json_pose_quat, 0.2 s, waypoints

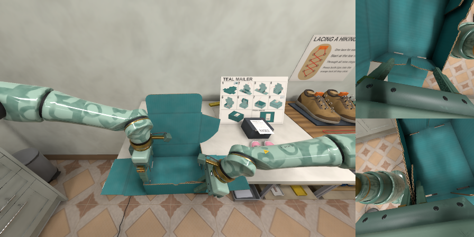R 366 -75 899, 2 53 -85, 100 0 2, 9. L 429 116 948, 0 -1 -100, -100 0 0, 102. Base. Head 0 38. Camera 147 0 1395, 79 0 -61, 0 -100 0
{"right": {"position": [0.366, -0.075, 0.899], "rotation": [0.188, -0.679, -0.680, -0.202], "gripper": 0.009}, "left": {"position": [0.429, 0.116, 0.948], "rotation": [0.004, 0.708, -0.707, 0.002], "gripper": 0.102}, "base": [0.000, 0.000, 0.000], "head": [-0.002, 0.662]}

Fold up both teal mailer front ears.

{"right": {"position": [0.368, -0.077, 0.899], "rotation": [0.190, -0.677, -0.682, -0.200], "gripper": 0.049}, "left": {"position": [0.430, 0.116, 0.940], "rotation": [0.012, 0.707, -0.707, -0.005], "gripper": 0.104}, "head": [0.011, 0.678]}
